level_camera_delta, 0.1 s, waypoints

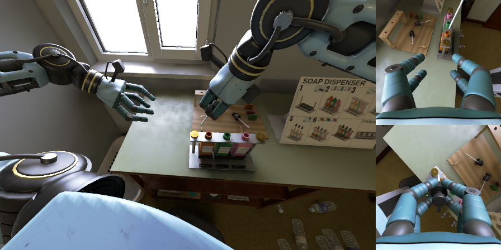R 67 236 251, -22 95 24, 69 -2 72, 4, tips 20 -7 130, 19 13 130, -19 13 131, -19 -11 130. L -128 278 302, 78 63 4, 10 -6 -99, 50, tips 19 33 131, 19 -33 131, -19 -33 131, -19 33 131. Base. Camera 533, 0 77 64, 100 0 0

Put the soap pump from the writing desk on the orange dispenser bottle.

R504508508489535493496t499509496i500487495m500484493r500514493 L483504504506487503500t500500500i500499500m500499500r500500500 B500500500
